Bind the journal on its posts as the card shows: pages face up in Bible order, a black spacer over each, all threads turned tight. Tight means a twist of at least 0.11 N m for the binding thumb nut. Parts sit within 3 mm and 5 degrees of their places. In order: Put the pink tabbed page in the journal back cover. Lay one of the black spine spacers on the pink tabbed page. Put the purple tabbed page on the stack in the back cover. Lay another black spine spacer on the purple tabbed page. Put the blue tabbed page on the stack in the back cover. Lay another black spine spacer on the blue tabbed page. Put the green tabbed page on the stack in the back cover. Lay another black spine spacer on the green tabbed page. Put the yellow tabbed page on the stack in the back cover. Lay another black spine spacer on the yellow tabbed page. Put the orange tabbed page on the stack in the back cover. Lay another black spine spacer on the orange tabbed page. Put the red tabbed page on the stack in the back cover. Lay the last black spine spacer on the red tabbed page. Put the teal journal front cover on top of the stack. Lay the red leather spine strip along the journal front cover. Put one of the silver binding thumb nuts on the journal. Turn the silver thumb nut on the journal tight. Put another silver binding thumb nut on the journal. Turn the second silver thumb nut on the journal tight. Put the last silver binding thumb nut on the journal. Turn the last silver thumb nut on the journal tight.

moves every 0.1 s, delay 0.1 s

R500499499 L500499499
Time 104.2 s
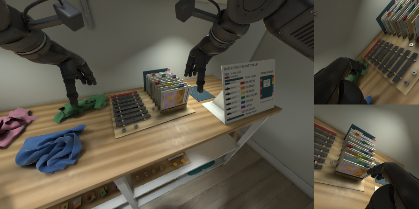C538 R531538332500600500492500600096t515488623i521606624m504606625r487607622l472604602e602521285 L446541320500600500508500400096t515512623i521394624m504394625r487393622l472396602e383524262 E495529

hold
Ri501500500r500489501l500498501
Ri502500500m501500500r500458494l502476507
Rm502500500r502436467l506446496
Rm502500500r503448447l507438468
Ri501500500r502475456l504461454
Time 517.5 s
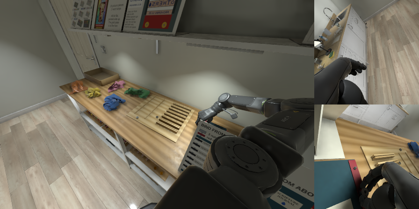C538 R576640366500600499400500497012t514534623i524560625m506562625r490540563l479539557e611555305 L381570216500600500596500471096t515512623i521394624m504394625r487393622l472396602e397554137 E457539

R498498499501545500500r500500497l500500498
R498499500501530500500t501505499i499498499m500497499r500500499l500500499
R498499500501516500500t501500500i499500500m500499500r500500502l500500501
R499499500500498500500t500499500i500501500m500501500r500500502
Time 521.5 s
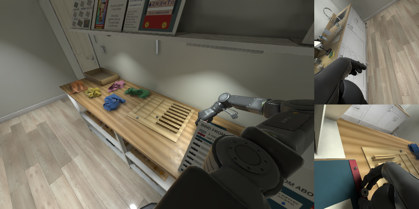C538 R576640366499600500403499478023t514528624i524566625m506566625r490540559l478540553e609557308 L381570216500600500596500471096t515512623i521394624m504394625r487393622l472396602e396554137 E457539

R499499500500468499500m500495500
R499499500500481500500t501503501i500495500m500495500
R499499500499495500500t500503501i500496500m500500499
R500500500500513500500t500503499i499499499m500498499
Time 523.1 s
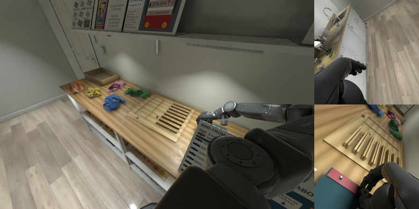C538 R576640366500600500417500555015t514532624i524561625m506563625r490540561l479540555e615550294 L381570216500600500596500471096t515512623i521394624m504394625r487393622l472396602e397554138 E457539

R499499501500460500500t500497500i500503500m500503500
R499499501500459500500i500503500m500503500r500500501
R499499501500459500500t501498500i500503500r500500502l500500502
R499499501500460499500l500499502
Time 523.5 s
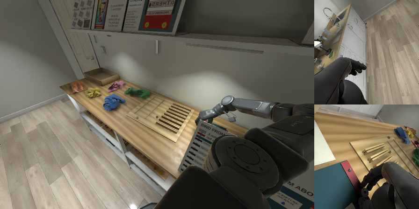C538 R576640366499600500400499506021t514529624i524564625m506566625r490540562l479540556e612557302 L381570216500600500596500471096t515512623i521394624m504394625r487393622l472396602e396554137 E457539

R499499501500460499500t501502501i500499501m501497500r500500504l500499504
R499500501499462499500t500503501i500497501m501495500
R499500500499468500500t500504501i500496500
R499499500500481500500t500505500i500494500m500495500
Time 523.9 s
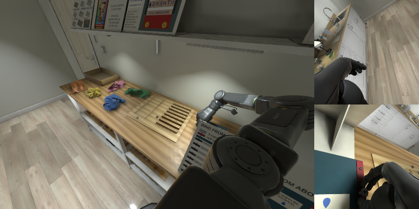C538 R576640366500600500412500453020t515529624i524565626m506564625r490540566l479539559e606558314 L381570216500600500596500471096t515512623i521394624m504394625r487393622l472396602e397554137 E457539

R499499500500496500500t500502499i500497499m500499499
R499499500500513499500t501506498i499496499m500497499r500500498l500500499
R499499500500527499500t501511497i499495498m500495498r500500497l501500497
R499499500500542500500t501511497
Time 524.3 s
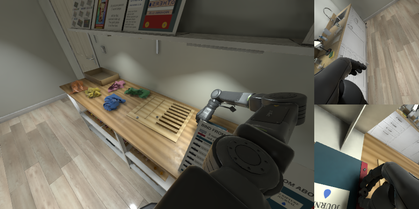C538 R576640366500600500417500444015t515531624i524561625m507562625r490540566l479539560e605558316 L381570216500600500596500471096t515512623i521394624m504394625r487393622l472396602e397554137 E457539

R499499499500553500500t501509498r500500497l501501497
R499499499500559500500t501508498r500500497l501500497
R499499500500558500500t502509498m499494498
R499499500501550500500t502510497i499495499m499493497r500500497l500500498
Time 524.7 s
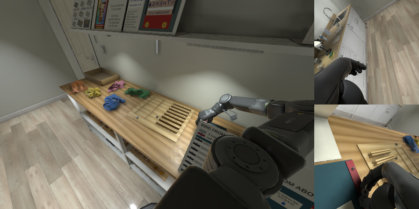C538 R576640366500600499400500508014t514533624i524560625m507562626r491540562l479540556e612556302 L381570216500600500596500471096t515512623i521394624m504394625r487393622l472396602e397554137 E457539

R499498500501538500500t501508498i499496499m499494498
R499499500501523500500t500503499i500499499m500498499r500501500l500501500
R499499501501508500500t500499500i500501500m501501500r500500502l500500501
R499499501500489500500t500498500i500502500m501501500
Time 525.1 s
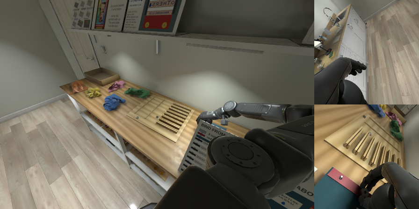C538 R576640366500600500419500559014t515533624i524560625m506562626r491540560l479540554e615549293 L381570216500600500596500471096t515512623i521394624m504394625r487393622l472396602e397554138 E457539

R500499501500474500500t500498500i500502500m500502500
R499500501500464500500t500498500i500502500m500502500
R499500501500461500500t500496500i500504500m500504500
R499499501500459500500t500497500
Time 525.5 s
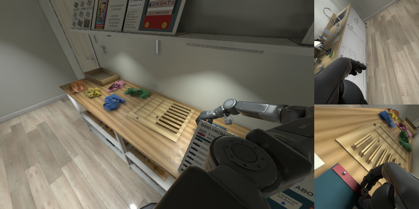C538 R576640366500600500406500534019t515530624i524563625m507565626r491540562l479540555e615554296 L381570216500600500596500471096t515512623i521394624m504394625r487393622l472396602e396554138 E457539

R499499501499459500500m500502500r500500502l500500502
R499499501499459499500
R499499501500459499500t501504500i500497500m499496499r499500504l500500504
R499499500500462500500t501505500i500495500m499494499
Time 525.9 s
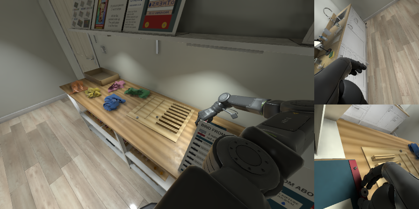C538 R576640366500600500404500471025t514528624i524566625m507568626r491540563l479539557e608558311 L381570216500600500596500471096t515512623i521394624m504394625r487393622l472396602e396554137 E457539

R498499500499468500500t500505500m500494500
R499500500499480499500t500504500i500495500m500495500r500500501
Rt500500499i499499500m500500499
Rt500504499i499498500m500499499r500500499
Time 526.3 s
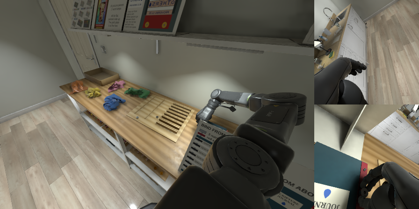C538 R576640366500600500421499439015t515532625i524562625m506562626r490540566l479539559e604558318 L381570216500600500596500471096t515512623i521394624m504394625r487393622l472396602e397554137 E457539

Rt501509497i499497498m500497498r500500497l500500497
Rt501511497i499495498m500495498l501500497
R499499500500500500500r500500497
Rt501509498r500500497l501501498
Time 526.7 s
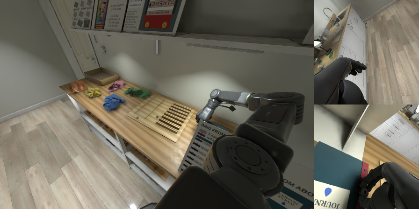C538 R577640366500600500422500438013t515533624i524561625m506562625r490540564l479540557e604558318 L381570216500600500596500471096t515512623i521394624m504394625r487393622l472396602e397554137 E457539

R498499500500501500500t500507498i500497499m500496499l501500498
R498499500500504500500r500500497l500500498
R499499500500514500500r500500497l500500498
R499499500500527500500l500500498
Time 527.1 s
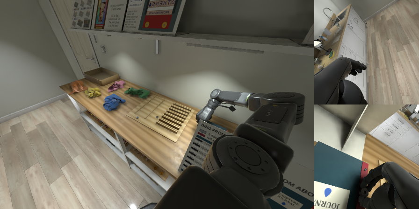C538 R576640366500600499420500439013t515533624i524560625m506562625r490540561l479540555e604558318 L381570216500600500596500471096t515512623i521394624m504394625r487393622l472396602e397554137 E457539

R499499499500542500500
R499499499500553500500t502508498m500495498r500501498l500501498e524498455
R499499499501559500500t502509497i499496499
R499499499501558500500t503510497m499494498
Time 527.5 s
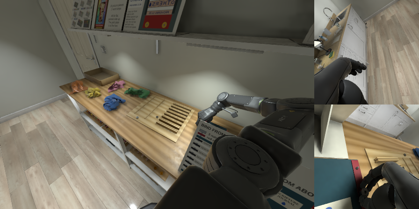C538 R577640366500600499401500487013t514533624i524560625m506562625r490540558l479540553e611557306 L381570216500600500596500471096t515512623i521394624m504394625r487393622l472396602e397554137 E457539

R498499500500550500500t503511497i499495499r500501499l500501499
R498499500500538500500t502508498i499496499m500495498
R498499500501522500500t500502499i500499499m501498499
R499499500501508500500t499499500i500501500m501501500r500499501l500499501
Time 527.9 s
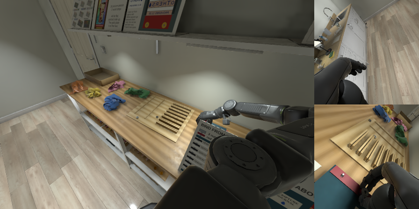C538 R576640366500600499416500554012t515534624i524560625m506562625r490541557l478542551e615551293 L381570216500600500596500471096t515512623i521394624m504394625r487393622l472396602e396554138 E457539

R499499500500490500500t500499500i500502500m500502500
R500499501500474500500t500498500i500502500m500502500
R499499501500464500500t500498500i500503500m500502500
R499499501500460500500t500497500m500502500
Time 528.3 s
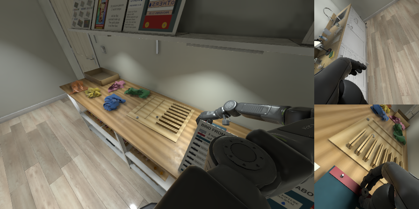C538 R576640366500600500411500546017t514532624i524562625m506565625r490540558l478541552e615553293 L381570216500600500596500471096t515512623i521394624m504394625r487393622l472396602e397554138 E457539

R499500501500459500500i500502500
R499499502500459500500t501498500i500502500r500500503l501499503
R499499501499459499500t501498500r500499504
R499499501499460499500t501502500i499498500m500497500r500500508l501499507
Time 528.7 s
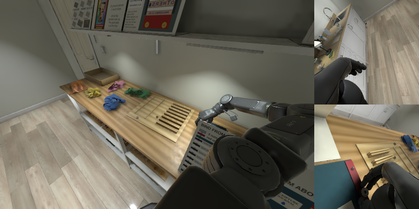C538 R576640366499600500400499492022t514529624i524565625m506566625r490540558l478540553e611558304 L381570216500600500596500471096t515512623i521394624m504394625r487393622l472396602e396554137 E457539

R499499501500463499500t500504500i499496500m500495500
R498499501500468500500m500495500
R499500500500480500500i500496501m500495500l500500501
R499500500499495499500t500498500i500496500m500500499
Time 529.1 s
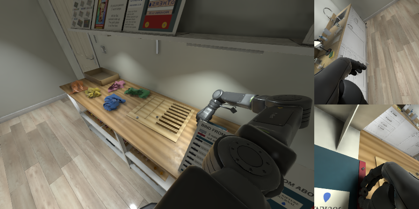C538 R576640366499600500419500441016t515531624i523563625m506562626r490540566l479539560e604559317 L381570216500600500596500471096t515512623i521394624m504394625r487393622l472396602e397554137 E457539

R500500499500513499500t500501500i500500499m500499500
R500500499500527499500t501506499i500498499m500497499r500500499l500500499
R500499499500542500500t501511497i499496498m500494498r500500497l500500497
R499499500500553500500t501511497m499493497l501500497
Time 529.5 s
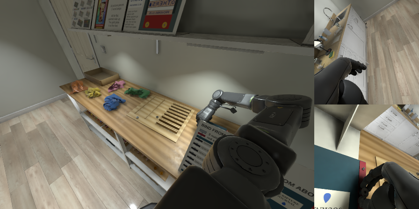C538 R577640366500600500412500453016t515532624i524562625m506563626r490540566l479539559e607558314 L381570216500600500596500471096t515512623i521394624m504394625r487393622l472396602e397554137 E457539

R499499500500560500500t501511497i499495499m499491497r500500497
R499499500501560500500r500500497l501501498
R499498500501551501500l500500498
R499498500501538501500t501507498i500497499m500494498
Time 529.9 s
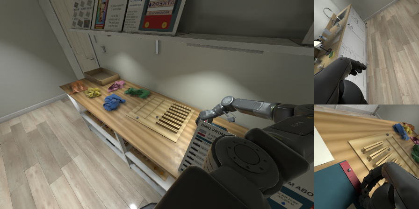C538 R576640366501600499404501528013t515534624i523560625m506562626r491540562l479539556e614555298 L381570216500600500596500471096t515512623i521394624m504394625r487393622l472396602e397554137 E457539

R499499501500523500500t500503499i500499499m500498499r500500501l500500501
R499499501500509500500t500499500i500501500m500500499
R499499501500490500500t500499500i500502500m500501500
R499499500500475500500t500498500i500502500m500502500l500500501
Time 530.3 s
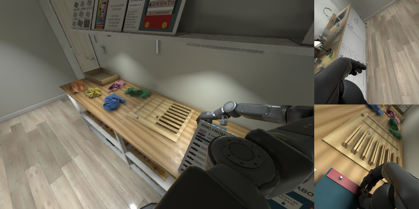C538 R576640366500600500419500558015t515532624i524561625m506563626r491540562l479540556e616551293 L381570216500600500596500471096t515512623i521394624m504394625r487393622l472396602e397554137 E457539

R499499501500465500500t500498500i500503500m500502500
R499499501500461500500t500497500m500503500
R499499502500459500500i500502500
R499499501500459500500t500498500i500502500r500500502l500500501
